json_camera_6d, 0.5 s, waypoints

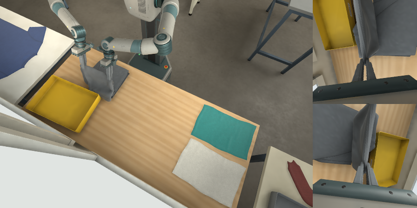R -540 -280 1198, -18 68 71, -39 61 -69, 10. L -339 -192 1161, -18 69 70, 39 -61 69, 9. Base. Camera 1986, 1 -38 -92
{"right": {"position": [-0.540, -0.280, 1.198], "rotation": [0.900, 0.406, -0.158, -0.395, 0.607, -0.690], "gripper": 0.010}, "left": {"position": [-0.339, -0.192, 1.161], "rotation": [-0.904, -0.399, 0.154, 0.386, -0.606, 0.695], "gripper": 0.009}, "base": [0.000, 0.000, 0.000]}

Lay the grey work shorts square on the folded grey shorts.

{"right": {"position": [-0.477, -0.359, 1.352], "rotation": [0.903, 0.400, -0.158, -0.313, 0.359, -0.879], "gripper": 0.005}, "left": {"position": [-0.276, -0.270, 1.315], "rotation": [-0.903, -0.401, 0.158, 0.312, -0.356, 0.881], "gripper": 0.005}, "base": [0.000, 0.000, 0.000]}
